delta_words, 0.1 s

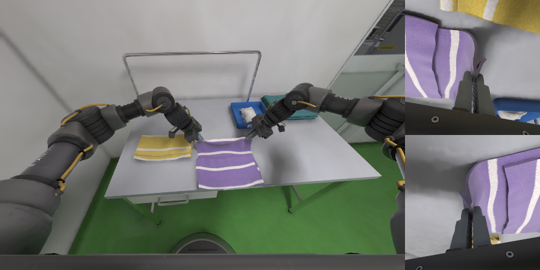R 232 516 464, -47 88 6, 8 11 -99, 4. L -7 515 448, 45 88 14, -8 -12 99, 4. Base. Head 0 47. Camera 1403, 0 73 68, 100 0 0

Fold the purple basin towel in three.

R right 2 up 9 near 22 tipaway 3 tipleft 2 close 4 L right 1 up 9 near 23 tipaway 4 cw 1 tipright 2 close 4 B500500500 E499500
